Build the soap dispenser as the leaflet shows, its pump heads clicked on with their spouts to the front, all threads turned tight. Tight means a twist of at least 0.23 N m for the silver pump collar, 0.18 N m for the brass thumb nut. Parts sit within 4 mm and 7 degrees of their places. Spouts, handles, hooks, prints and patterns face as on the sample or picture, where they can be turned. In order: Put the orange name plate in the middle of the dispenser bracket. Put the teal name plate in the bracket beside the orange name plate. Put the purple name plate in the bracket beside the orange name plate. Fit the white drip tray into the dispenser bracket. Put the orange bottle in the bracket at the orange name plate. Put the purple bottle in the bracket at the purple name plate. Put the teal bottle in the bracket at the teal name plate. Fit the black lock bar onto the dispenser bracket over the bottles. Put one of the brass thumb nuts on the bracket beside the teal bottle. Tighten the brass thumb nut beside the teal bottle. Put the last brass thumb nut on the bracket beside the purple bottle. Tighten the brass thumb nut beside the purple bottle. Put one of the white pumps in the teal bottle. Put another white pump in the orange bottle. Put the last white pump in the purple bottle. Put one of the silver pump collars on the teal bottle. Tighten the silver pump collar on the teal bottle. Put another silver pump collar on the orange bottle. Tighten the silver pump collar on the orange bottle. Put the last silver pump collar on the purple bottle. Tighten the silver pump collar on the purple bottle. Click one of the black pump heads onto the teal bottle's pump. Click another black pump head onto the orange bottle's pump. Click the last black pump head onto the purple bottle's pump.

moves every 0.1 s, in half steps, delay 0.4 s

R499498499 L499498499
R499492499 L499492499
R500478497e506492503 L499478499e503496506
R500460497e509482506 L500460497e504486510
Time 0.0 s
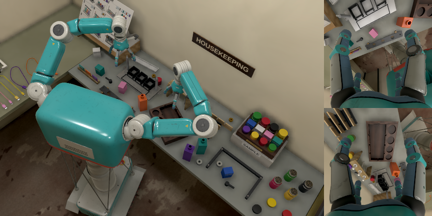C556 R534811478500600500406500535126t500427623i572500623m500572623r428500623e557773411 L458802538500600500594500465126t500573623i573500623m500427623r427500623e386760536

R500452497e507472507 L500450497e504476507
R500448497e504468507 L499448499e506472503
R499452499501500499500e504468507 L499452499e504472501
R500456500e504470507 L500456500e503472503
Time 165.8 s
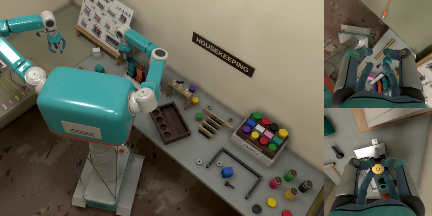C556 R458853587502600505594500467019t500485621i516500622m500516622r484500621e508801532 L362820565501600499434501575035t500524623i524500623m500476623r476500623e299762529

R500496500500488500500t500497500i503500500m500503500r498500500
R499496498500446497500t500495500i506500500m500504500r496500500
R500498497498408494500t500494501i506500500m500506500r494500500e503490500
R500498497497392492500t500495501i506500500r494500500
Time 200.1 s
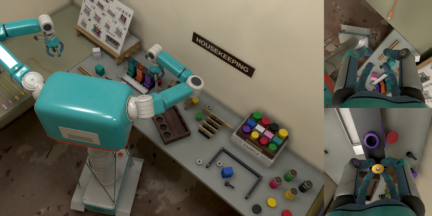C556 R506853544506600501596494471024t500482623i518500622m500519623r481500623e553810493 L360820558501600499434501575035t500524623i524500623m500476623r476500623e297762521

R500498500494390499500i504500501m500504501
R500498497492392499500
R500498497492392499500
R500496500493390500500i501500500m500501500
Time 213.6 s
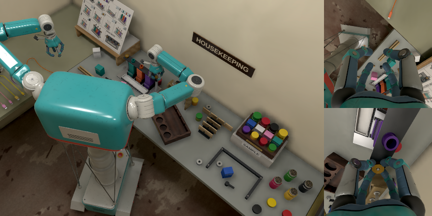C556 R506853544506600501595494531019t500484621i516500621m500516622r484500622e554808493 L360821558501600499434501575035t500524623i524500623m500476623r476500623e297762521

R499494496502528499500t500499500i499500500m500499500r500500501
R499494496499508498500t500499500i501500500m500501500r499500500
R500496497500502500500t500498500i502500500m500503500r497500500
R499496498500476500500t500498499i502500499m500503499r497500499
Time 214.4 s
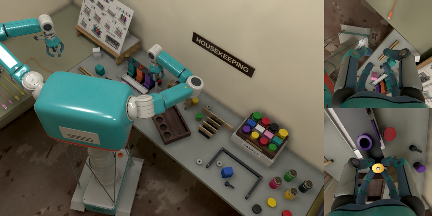C556 R506853544506600501596495471025t500481622i519500623m500519622r481500622e554810493 L360820558501600499434501575035t500524623i524500623m500476623r476500623e297762521

R500496500493390498500
R500496500493392498500
R499498498493394500500m500501500r499500500
R499498498493390500500
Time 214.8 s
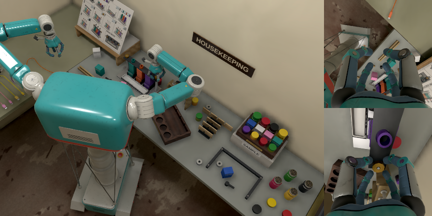C556 R506853544506600501591494542036t500475623i525500622m500524623r476500623e554806493 L360821558501600499434501575035t500524623i524500623m500476623r476500623e297762521

R500498497493392498500e501484502
R499498498493392498500
R500496500493392500500
R502496499493390500500
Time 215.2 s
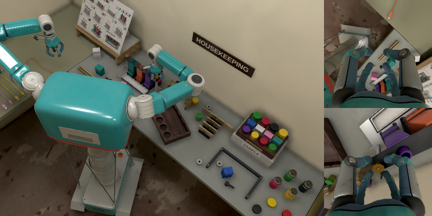C556 R506853544506600501530497595038t500474623i526500623m500525623r475500623e555805493 L360820558501600499434501575035t500524623i524500623m500476623r476500623e297762521

R500498497493390498500
R499498498493392498500
R499496498494392499500
R499496498493392500500
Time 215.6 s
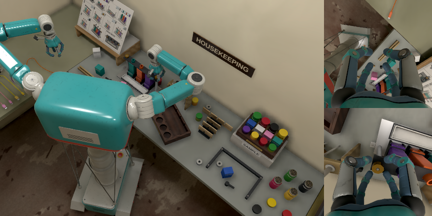C556 R506853544506600501450502586038t500474623i526500623m500526623r474500623e555802493 L360820558501600499434501575035t500524623i524500623m500476623r476500623e297762521

R499498498493392498500
R500498500493392498500e500486503
R502498499492392499500
R500496497493392500500
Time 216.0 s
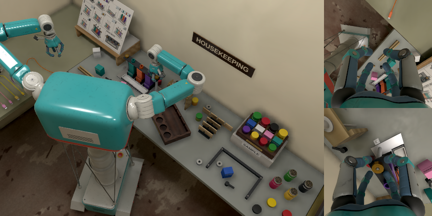C556 R506853544506600501401505511038t500474623i526500623m500526623r474500623e555800493 L360820558501600499434501575035t500524623i524500623m500476623r476500623e297762521

R499498498494392499500
R499498498494392499500t500508500i495500500m500492500r505500500
R499496498493392498500t500510500m500490500
R502496499493390498500t500505500i494500500m500496500r505500500
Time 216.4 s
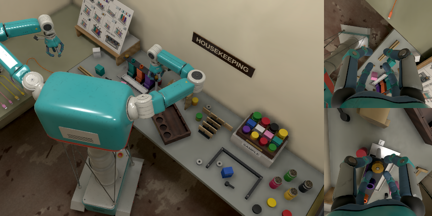C556 R506853544506600500419505442038t500474623i526500623m500526623r474500623e555798493 L360820558501600499434501575035t500524623i524500623m500476623r476500623e297762521

R500498497493390500500t500502500i494500500m500495500r505500500
R498498497493416500500t500499500i495500500r505500500
R499498498497458500500t500504499i496500499m500497499r503500499
R499498498500486500500t500511495i487500493m500488494r512500494
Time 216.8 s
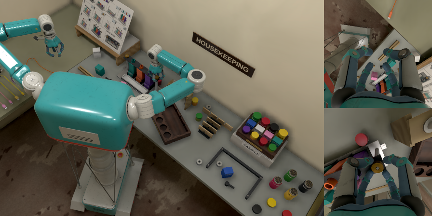C556 R506853544507600501488502401026t500481624i522500623m500520623r478500623e555797493 L360820558501600499434501575035t500524623i524500623m500476623r476500623e297762521

Rt500517491i479500487m500480488r520500488
Rt500514493i482500490m500483491r517500491
hold
Rt500515492i481500489m500481489r518500490
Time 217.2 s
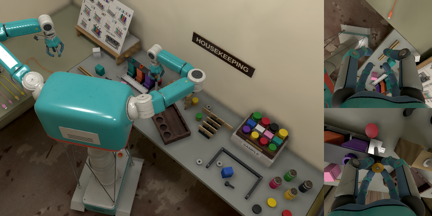C556 R506853544506600501537498407023t500481624i518500624m500517623r482500623e555797493 L360820558501600499434501575035t500524623i524500623m500476623r476500623e297762521

R499496498500514500500t500521487i472500481m500473482r526500483
R499494498503536500500t500522487m500472481r527500482
R500494497504550499500i471500480
R500494497504554499500t500522487
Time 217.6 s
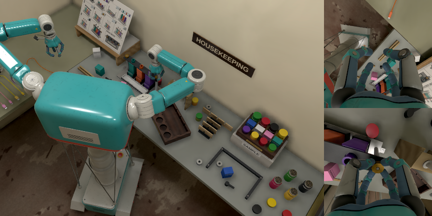C556 R506853544506600501536499407020t500482623i517500622m500516622r483500622e555797493 L360820558501600499434501575035t500524623i524500623m500476623r476500623e297762521

R499494498503554500500e502498499
R499494498504554502500
R500494497504554499500
R500494497504554499500
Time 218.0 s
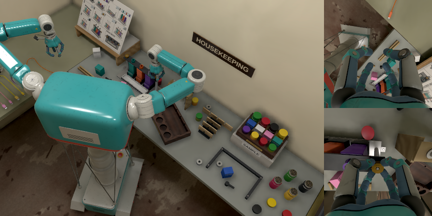C556 R506853544506600501505501400019t500483622i516500622m500515622r484500621e555798493 L360820558501600499434501575035t500524623i524500623m500476623r476500623e297762521

R499494498503554500500t500523485i470500478m500471478r529500480
R500494497503554500500t500522486i471500480m500472480r527500482
R500494497504554499500i472500480m500473481
R500494497504554499500t500523485i470500478m500471479r529500480
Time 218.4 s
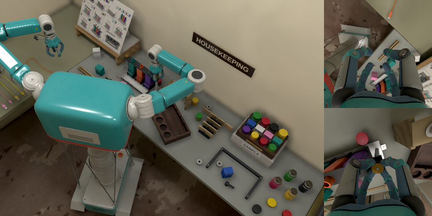C556 R506853544506600501464503407019t500483622i516500622m500515622r484500621e555798493 L360821558501600499434501575035t500524623i524500623m500476623r476500623e297762521

R500494497506554501500t500526482i467500474m500468475r532500476
R500494497506554501500t500528479i464500470m500465471r535500472
R500494497503558500500t500530478i463500468m500464469r536500470
R500494497503566500500t500529478e500498500
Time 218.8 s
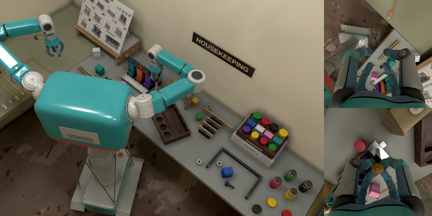C556 R506853544506600501426505433019t500483622i516500622m500515621r484500621e555799493 L360821558501600499434501575035t500524623i524500623m500476623r476500623e297762521

R500494497506572501500i464500469
R500494497507574500500
R500494497504574499500
R500494497504574499500
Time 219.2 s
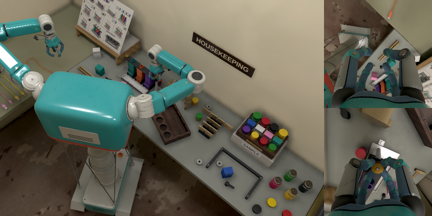C556 R506854544506600500406505468018t500483622i515500622m500515621r484500621e555800493 L360820558501600499434501575035t500524623i524500623m500476623r476500623e297762521

R500494497506574501500
R500494497506574501500
R500494497504572499500
R500494497504574499500
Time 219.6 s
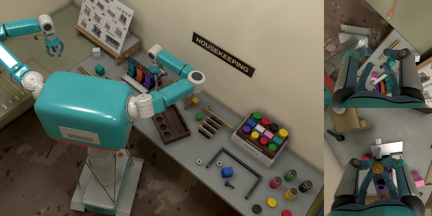C556 R506854544506600501403505523018t500483622i515500621m500515621r484500621e555801493 L360821558501600499434501575035t500524623i524500623m500476623r476500623e297762521

R500494497504574499500
R500494497504574499500
R500496497500488500500
hold
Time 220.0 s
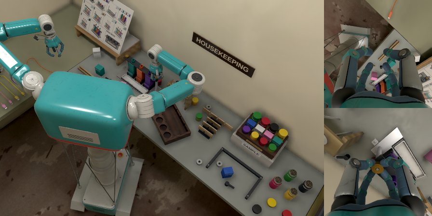C556 R506854544505600501435503576018t500484622i515500621m500515621r484500621e555802493 L360821558501600499434501575035t500524623i524500623m500476623r476500623e297762521

hold
hold
hold
R500496497502514499500
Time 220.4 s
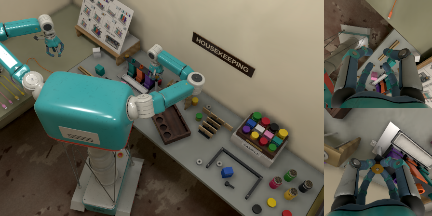C556 R506854544505600501436503577019t500483622i515500621m500515621r483500622e555803493 L360820558501600499434501575035t500524623i524500623m500476623r476500623e297762521

R500496497502528499500
R500496497502532499500
R500496497503530500500i464501471
R500496497502520499500
